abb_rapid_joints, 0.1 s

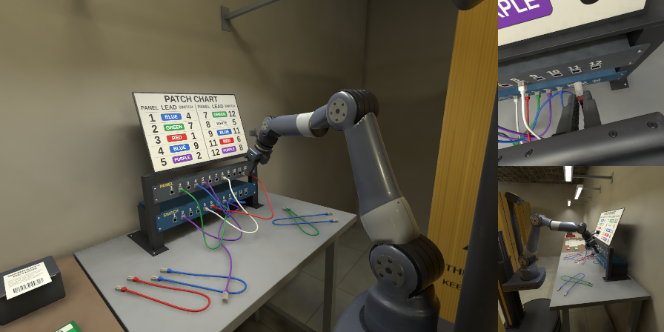R joints 18 31 63 15 55 -28, 654 -142 1046, 55 4 -83, 8 -100 0, 10. Torso joints 404. Base. Camera -25 585 1298, 66 -71 -22, -74 -68 -3
MoveAbsJ [17.8,30.9,63.1,14.7,55.4,-27.6], vmax, fine, tool0;
g_MoveTo 10.0;
Set_torso [403.9];
Set_base [0.0,0.0,0.0];

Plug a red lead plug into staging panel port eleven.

MoveAbsJ [17.8,31.4,63.1,14.7,54.9,-27.6], vmax, fine, tool0;
g_MoveTo 0.4;
Set_base [0.2,0.0,0.0];
